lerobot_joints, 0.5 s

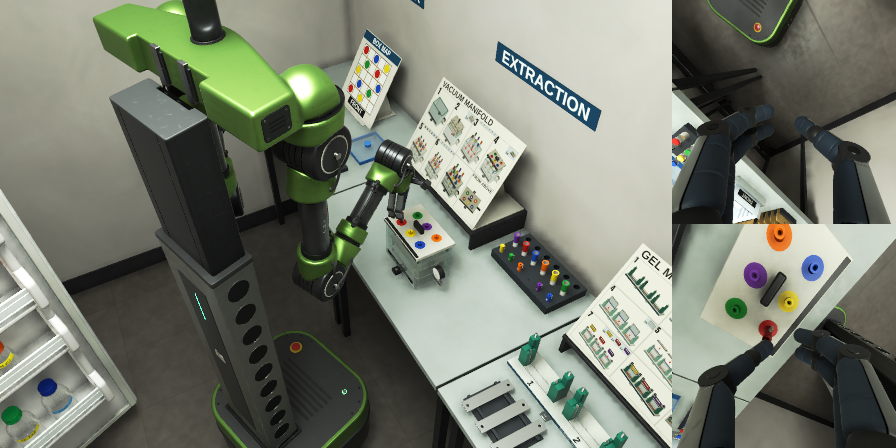R joints -6 -11 135 10 -91 165, 398 -172 1013, -8 -4 -100, -91 -40 8, 23, tips 0 -21 146, 12 19 146, -12 19 147. L joints 58 -16 128 -28 -95 -125, 202 482 946, 7 -12 -99, -50 86 -14, 22, tips 0 20 146, 12 -19 146, -12 -18 146. Torso joints 713. Base. Camera -482 -950 2148, 45 54 -71, 72 -69 -7
{"right_j1.pos": -6.0, "right_j2.pos": -10.7, "right_j3.pos": 135.1, "right_j4.pos": 10.1, "right_j5.pos": -90.5, "right_j6.pos": 165.2, "right_grip.pos": 18, "right_thumb_x.pos": 0.0, "right_thumb_y.pos": -20.7, "right_thumb_z.pos": 146.0, "right_index_x.pos": 11.5, "right_index_y.pos": 19.1, "right_index_z.pos": 146.4, "right_middle_x.pos": -11.5, "right_middle_y.pos": 19.1, "right_middle_z.pos": 146.7, "left_j1.pos": 58.1, "left_j2.pos": -15.6, "left_j3.pos": 127.7, "left_j4.pos": -28.1, "left_j5.pos": -95.0, "left_j6.pos": -124.7, "left_grip.pos": 18, "left_thumb_x.pos": 0.0, "left_thumb_y.pos": 20.4, "left_thumb_z.pos": 145.8, "left_index_x.pos": 11.5, "left_index_y.pos": -19.2, "left_index_z.pos": 146.2, "left_middle_x.pos": -11.5, "left_middle_y.pos": -18.5, "left_middle_z.pos": 146.4, "t1.pos": 712.9, "forward.pos": 0.0, "left.pos": 0.0, "turn_left.pos": 0.0}

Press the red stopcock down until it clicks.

{"right_j1.pos": -6.0, "right_j2.pos": -12.1, "right_j3.pos": 131.8, "right_j4.pos": 10.2, "right_j5.pos": -85.9, "right_j6.pos": 164.4, "right_grip.pos": 18, "right_thumb_x.pos": 0.0, "right_thumb_y.pos": -20.4, "right_thumb_z.pos": 146.1, "right_index_x.pos": 11.5, "right_index_y.pos": 19.6, "right_index_z.pos": 146.8, "right_middle_x.pos": -11.5, "right_middle_y.pos": 19.5, "right_middle_z.pos": 146.7, "left_j1.pos": 57.9, "left_j2.pos": -15.6, "left_j3.pos": 127.7, "left_j4.pos": -28.2, "left_j5.pos": -95.1, "left_j6.pos": -124.6, "left_grip.pos": 18, "left_thumb_x.pos": 0.0, "left_thumb_y.pos": 20.4, "left_thumb_z.pos": 145.8, "left_index_x.pos": 11.5, "left_index_y.pos": -19.3, "left_index_z.pos": 146.1, "left_middle_x.pos": -11.5, "left_middle_y.pos": -18.9, "left_middle_z.pos": 146.0, "t1.pos": 712.6, "forward.pos": 0.0, "left.pos": 0.0, "turn_left.pos": 0.0}
